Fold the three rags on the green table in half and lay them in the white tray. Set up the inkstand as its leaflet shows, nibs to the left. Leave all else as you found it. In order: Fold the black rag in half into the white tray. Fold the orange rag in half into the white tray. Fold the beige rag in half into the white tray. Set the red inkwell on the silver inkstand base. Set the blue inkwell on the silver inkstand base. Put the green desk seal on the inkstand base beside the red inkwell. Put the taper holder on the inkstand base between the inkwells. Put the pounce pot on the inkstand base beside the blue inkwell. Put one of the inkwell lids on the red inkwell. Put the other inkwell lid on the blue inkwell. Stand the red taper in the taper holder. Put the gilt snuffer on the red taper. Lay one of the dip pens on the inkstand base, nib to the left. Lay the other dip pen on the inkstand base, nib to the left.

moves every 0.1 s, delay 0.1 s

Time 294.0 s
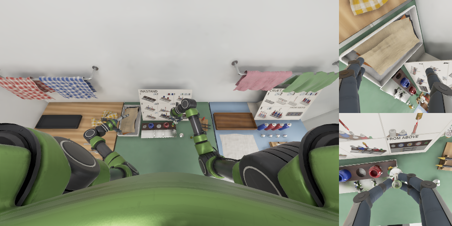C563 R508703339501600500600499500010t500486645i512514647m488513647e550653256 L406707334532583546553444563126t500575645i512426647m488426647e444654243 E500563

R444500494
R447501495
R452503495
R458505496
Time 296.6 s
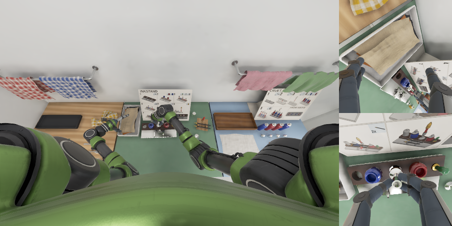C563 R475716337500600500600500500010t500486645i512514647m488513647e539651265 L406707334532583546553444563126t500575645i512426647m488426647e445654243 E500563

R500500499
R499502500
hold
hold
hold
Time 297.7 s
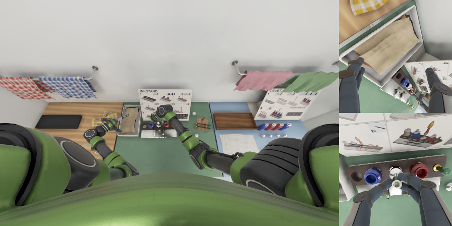C563 R474717337500600500600500500010t500486645i512514647m488513647e539651266 L406707334532583546553444563126t500575645i512426647m488426647e445654243 E500563

R501504499
R501504499
R501504499
R501504499
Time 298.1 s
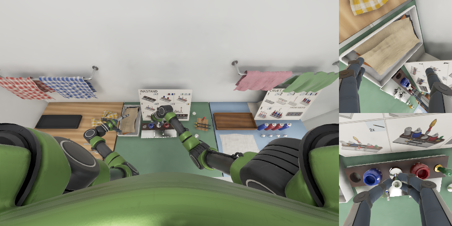C563 R474719337500600500600500500010t500486645i512514647m488513647e539651266 L406707334532583546553444563126t500575645i512426647m488426647e445654243 E500563

R500504499
R500503499
R500502499
hold
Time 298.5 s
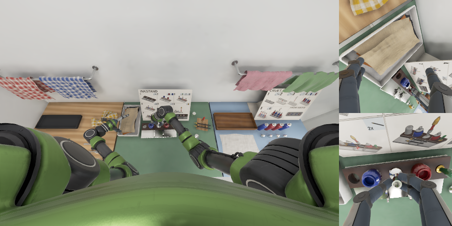C563 R474720337500600500600500500010t500486645i512514647m488513647e539650266 L406707334532583546553444563126t500575645i512426647m488426647e445654243 E500563

hold
Rt500504499i500496499
Rt500501500i500499500m500499500
Rt500499500i500501500m500501500
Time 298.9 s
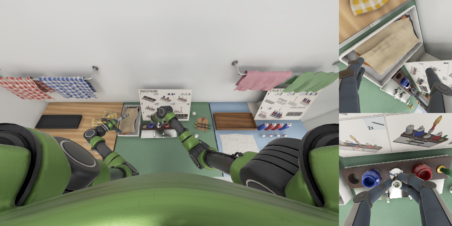C563 R474720337500600500600500500010t500486646i512514647m488513647e539650266 L406707334532583546553444563126t500575645i512426647m488426647e445654243 E500563

Rt500498500i500502500m500502500
Rt500497500i500504500m500504500
Rt500496500i500505500m500505500
Rt500492500i500508500m500509500
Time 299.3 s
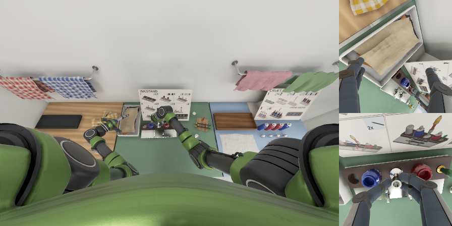C563 R474720337500600500600500500015t500483646i512516647m488516647e539650266 L406707334532583546553444563126t500575645i512426647m488426647e445654243 E500563

Rm500507500
hold
hold
hold
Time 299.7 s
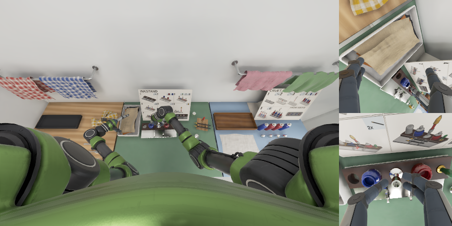C563 R474721337500600500600500500031t500476646i512524647m488524647e539650266 L406707334532583546553444563126t500575645i512426647m488426647e445654243 E500563

hold
R501496499
R501493499
R501489499
R501486499501501501500
R501484499
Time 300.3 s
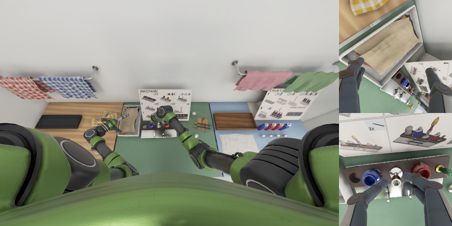C563 R474719337500600500600500500031t500475646i512524647m488524647e539651266 L406707334532583546553444563126t500575645i512426647m488426647e445654243 E500563

R502484499
R501486499500500500500
R501489499
R501493499
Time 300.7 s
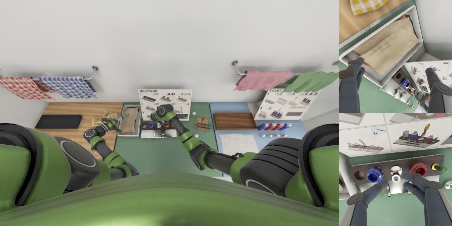C563 R474714337499600501600501499031t500475646i512524647m488524647e540651265 L406707334532583546553444563126t500575645i512426647m488426647e445654243 E500563

hold
hold
hold
R509499500500502500500t500496500i500503500m500503500
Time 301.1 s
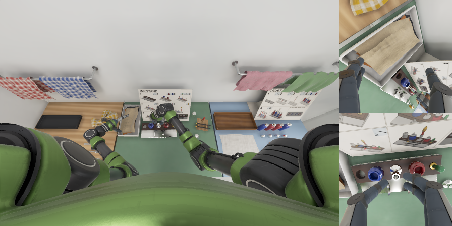C563 R474712337499600501600501499031t500475646i512524647m488524647e540651265 L406707334532583546553444563126t500575645i512426647m488426647e445654243 E500563

R519499501500504500500t500493500i500507500m500507500
R533499502500507500500
R543499502500509500500
R549499503500511500500
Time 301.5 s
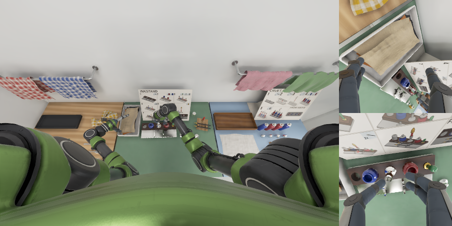C563 R481712338499600500600501494043t500469646i512530647m488530647e542652263 L406707334532583546553444563126t500575645i512426647m488426647e445654243 E500563

R551499503500512500500
R551499504500512500500
R551498504500512500500
R551498504500511500500
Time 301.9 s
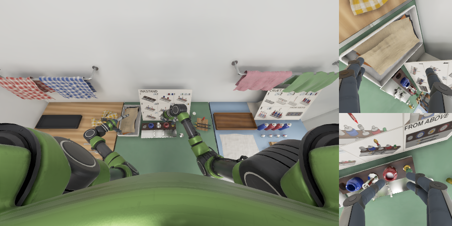C563 R498712340499600500598501480045t500468646i512531647m488531647e548653256 L406707334532583546553444563126t500575645i512426647m488426647e444654243 E500563

R551499503500511499500
R551499504500511499500
R551499504500512499500
R551499504500512500500
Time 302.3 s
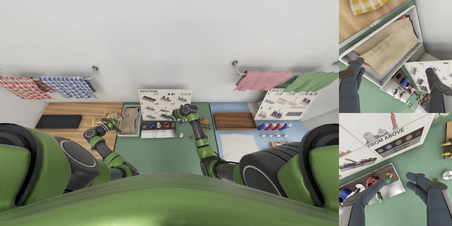C563 R515711341499600500595501467045t500468646i512531647m488531647e551654251 L406707334532583546553444563126t500575645i512426647m488426647e444654243 E500563

R550499504500513500500
R549499507500516499500
R548499510500519499500
R548500511500521499500
